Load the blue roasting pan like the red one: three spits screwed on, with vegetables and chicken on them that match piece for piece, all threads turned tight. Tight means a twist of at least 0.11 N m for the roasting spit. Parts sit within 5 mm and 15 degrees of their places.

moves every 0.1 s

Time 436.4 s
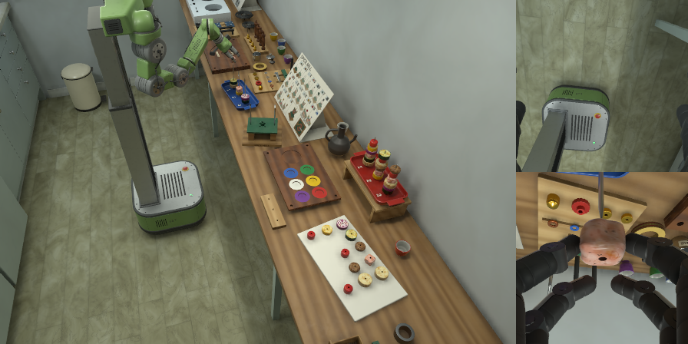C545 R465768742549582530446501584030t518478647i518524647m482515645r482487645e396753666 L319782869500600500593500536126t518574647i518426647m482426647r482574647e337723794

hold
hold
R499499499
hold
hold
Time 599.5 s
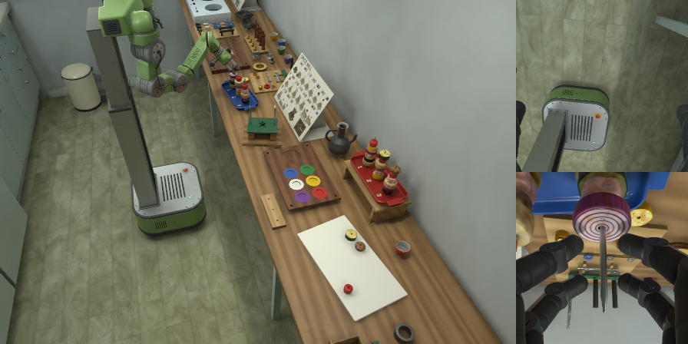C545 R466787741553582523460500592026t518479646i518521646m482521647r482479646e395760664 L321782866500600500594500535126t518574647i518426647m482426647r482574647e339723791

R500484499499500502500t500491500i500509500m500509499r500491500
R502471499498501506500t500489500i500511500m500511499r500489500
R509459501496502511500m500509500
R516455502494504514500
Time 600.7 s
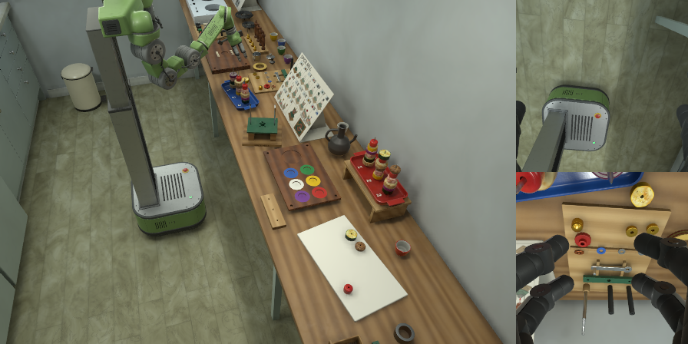C545 R475766742530595509469500595050t518467647i518533646m482533647r482467646e412735679 L320782866500600500594500535126t518574647i518426647m482426647r482574647e338723791

B502504501
B506514502
B511526503
B515534504
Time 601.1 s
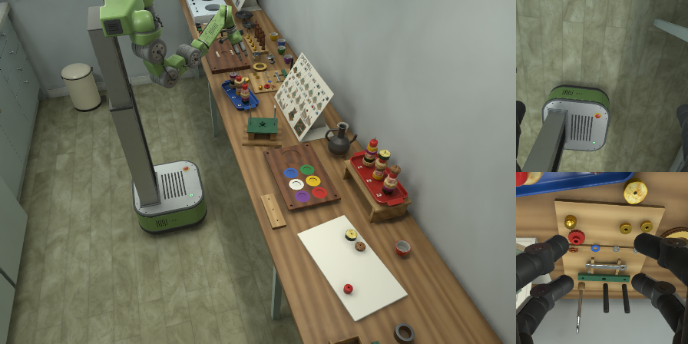C545 R475765747530595510469500595050t518467647i518533646m482533647r482467646e413735686 L320780870500600501593500536126t518574647i518426647m482426647r482574647e339723797

B515535504
B512529503
B507516502
hold
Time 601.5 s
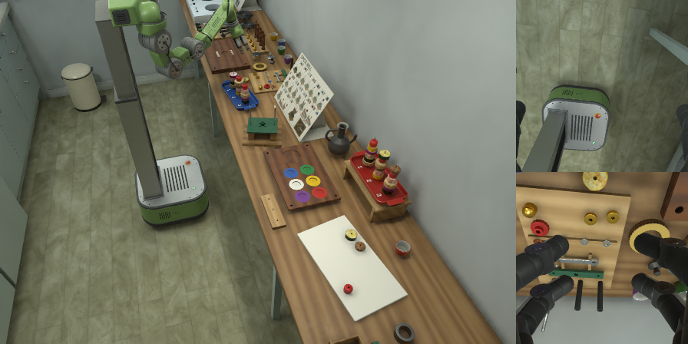C545 R477767766530595509468501595050t518467647i518533646m482533647r482467646e415735699 L321784888500600499593501536126t518574647i518426647m482426647r482574647e340723810

hold
hold
hold
hold
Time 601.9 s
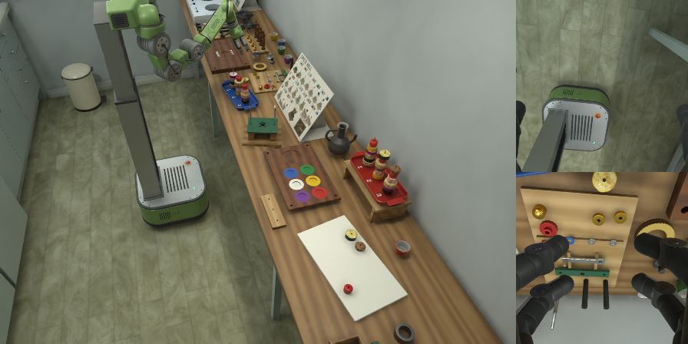C545 R477765760530595511468499595050t518467647i518533646m482533647r482467646e415735698 L320780882500600501593500536126t518574647i518426647m482426647r482574647e339723809

hold
hold
hold
hold
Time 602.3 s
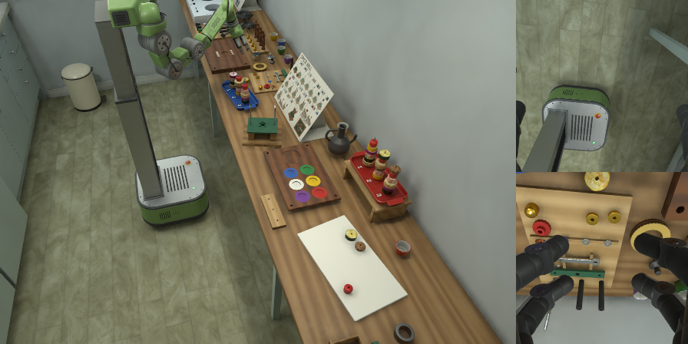C545 R477766764530595510468501595050t518467647i518533646m482533647r482467646e415735699 L321782885500600500593500536126t518574647i518426647m482426647r482574647e340723809

R499500495
R502513498
R506529501 L500501501
R509541501
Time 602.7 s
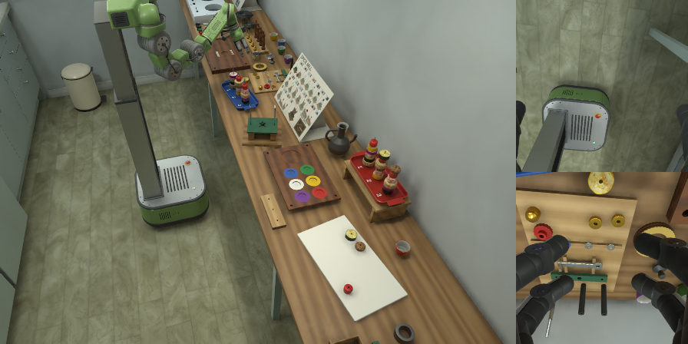C545 R478772762530595510468500595050t518467647i518533646m482533647r482467646e415738699 L320782884500600500593500536126t518574647i518426647m482426647r482574647e340723809

R509546499
R507549497
R505548496
R502541497
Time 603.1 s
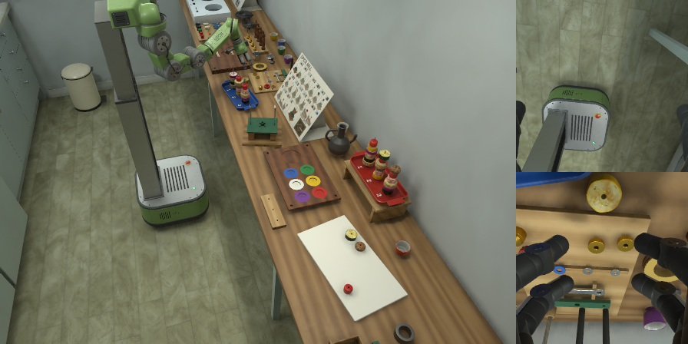C545 R482793762530595509468500595050t518467647i518533646m482533647r482467646e415747697 L321782885500600500593500536126t518574647i518426647m482426647r482574647e340723809

R500531498
R499517499
hold
hold
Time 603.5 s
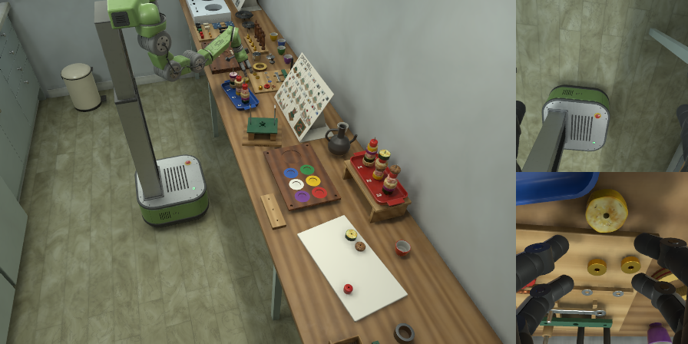C545 R482802762530595510468500595050t518467647i518533646m482533647r482467646e415750696 L321782885500600500593500536126t518574647i518426647m482426647r482574647e340723809

hold
R499499498
hold
hold
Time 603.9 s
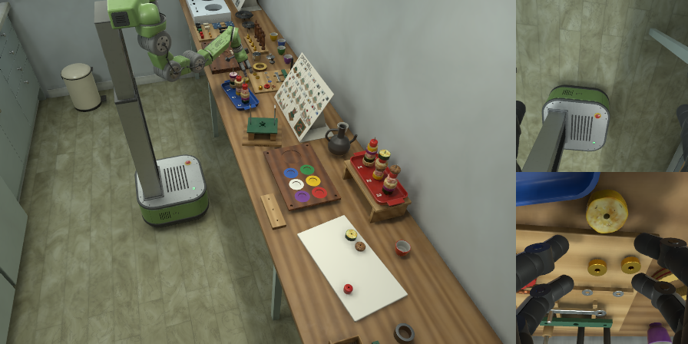C545 R482802762530595510468500595050t518467647i518533646m482533647r482467646e415750696 L321782884500600500593500536126t518574647i518426647m482426647r482574647e340723809

R499498499
hold
hold
hold
R501507501
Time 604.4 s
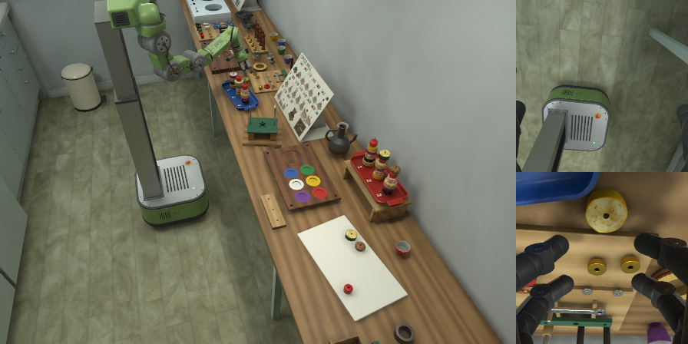C545 R482801762530595510468500595050t518467647i518533646m482533647r482467646e414750696 L321782885500600500593500536126t518574647i518426647m482426647r482574647e340723809

R503515503
R502518503
R501517502
R500516500
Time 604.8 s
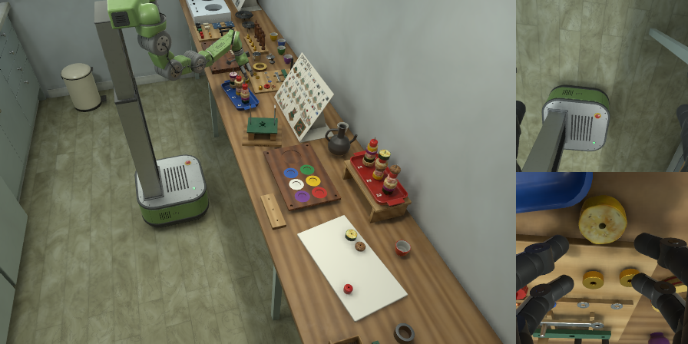C545 R483809764530595510468500595050t518467647i518533646m482533647r482467646e416752697 L321782885500600500593500536126t518574647i518426647m482426647r482574647e340723809

R500514499
R500513499
R499512499
R499508498
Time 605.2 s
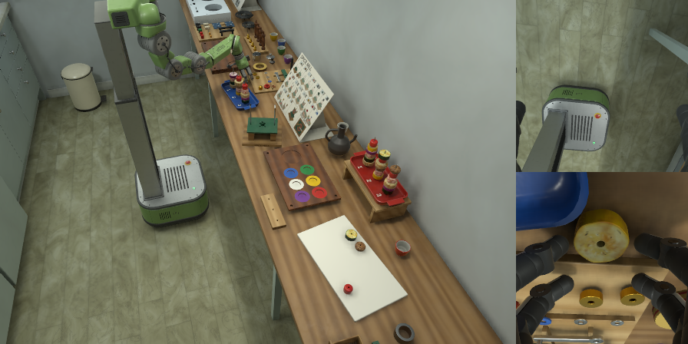C545 R483814764530595510468500595050t518467647i518533646m482533647r482467646e416753697 L321782885500600500593500536126t518574647i518426647m482426647r482574647e340723809

hold
hold
Rt500503500i500498500m500497500r500502500
Rt500508500i500492500m500491500r500508500
Rt500506500i500495500m500495500r500505500
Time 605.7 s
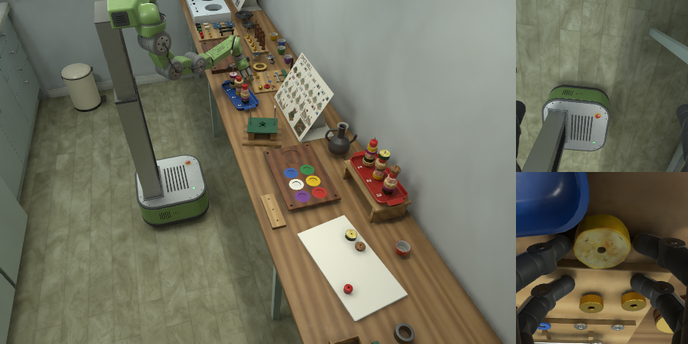C545 R483816764530595510468500595044t518471647i518530646m482530647r482470646e416754697 L321782885500600500593500536126t518574647i518426647m482426647r482574647e340723809

Rt500504499i500493499m500493499r500507499
Rt500504499i500493499m500494499r500506499
Rt500505499i500492499m500494499r500506499
Rm500496499r500504499
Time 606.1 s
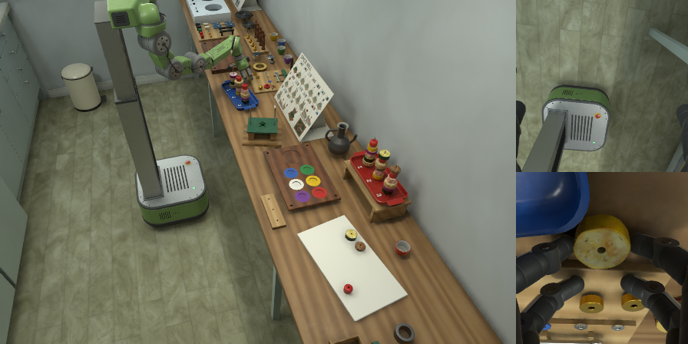C545 R483816764530595510468500595039t518473646i518527647m482523646r482477646e416754697 L321782885500600500593500536126t518574647i518426647m482426647r482574647e340723809

Rt500506499m500497499
hold
R499497499i500492498r500501500
R499488499
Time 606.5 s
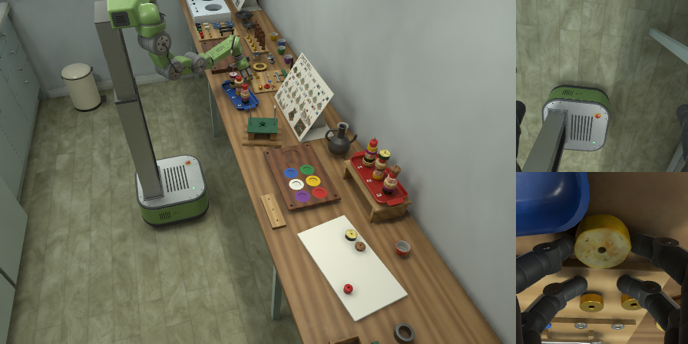C545 R483815764530595510468500595039t518473647i518528647m482520645r482480645e416753697 L321782885500600500593500536126t518574647i518426647m482426647r482574647e340723809

R499478499
R499471499
R499467499
R498461498
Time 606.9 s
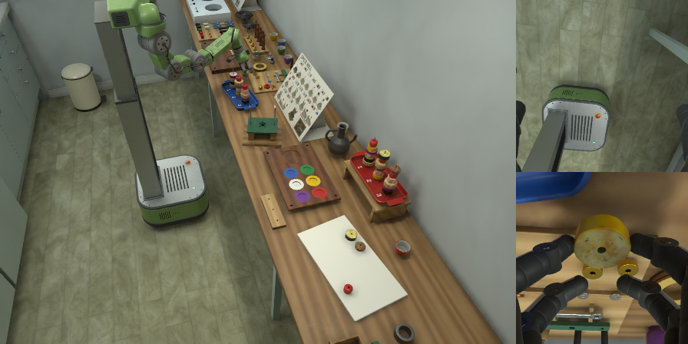C545 R483802764530595510468500595038t518473647i518527647m482520645r482480645e415750697 L321782885500600500593500536126t518574647i518426647m482426647r482574647e340723809

R496455498500499500500
R494450497500498500500
R493448496500498500500
R488450492499498501500
